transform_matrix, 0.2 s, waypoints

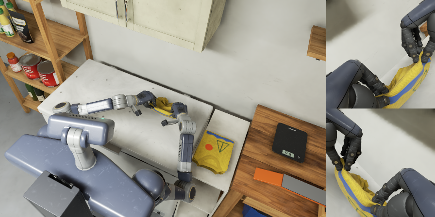R 596 -96 113, 33 31 -89, 77 46 44, 1, tips 17 35 125, 23 51 126, 9 52 127, -13 48 122, -28 49 109. L 591 24 113, 37 -27 -89, -82 35 -44, 1, tips 16 -37 125, 22 -52 126, 5 -52 127, -13 -48 122, -27 -49 109. Base. Camera -236 -373 1211, 59 24 -77, 44 -90 5
right matrix: -0.544 0.772 0.328 0.596 0.835 0.459 0.305 -0.096 0.085 0.440 -0.894 0.113; gripper: 0.001; thumb: 0.017 0.035 0.125; index: 0.023 0.051 0.126; middle: 0.009 0.052 0.127; ring: -0.013 0.048 0.122; little: -0.028 0.049 0.109
left matrix: -0.433 -0.824 0.366 0.591 -0.897 0.353 -0.266 0.024 0.090 -0.443 -0.892 0.113; gripper: 0.001; thumb: 0.016 -0.037 0.125; index: 0.022 -0.052 0.126; middle: 0.005 -0.052 0.127; ring: -0.013 -0.048 0.122; little: -0.027 -0.049 0.109
base: 0.000 0.000 0.000

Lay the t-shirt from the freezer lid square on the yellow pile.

right matrix: -0.540 0.791 0.287 0.596 0.835 0.461 0.301 -0.096 0.106 0.402 -0.909 0.153; gripper: 0.000; thumb: 0.019 0.071 0.109; index: 0.019 0.031 0.117; middle: 0.005 0.040 0.121; ring: -0.013 0.047 0.122; little: -0.027 0.050 0.109
left matrix: -0.429 -0.843 0.325 0.591 -0.896 0.351 -0.270 0.024 0.114 -0.407 -0.906 0.153; gripper: 0.000; thumb: 0.019 -0.071 0.109; index: 0.019 -0.030 0.116; middle: 0.005 -0.041 0.121; ring: -0.013 -0.047 0.121; little: -0.027 -0.050 0.109
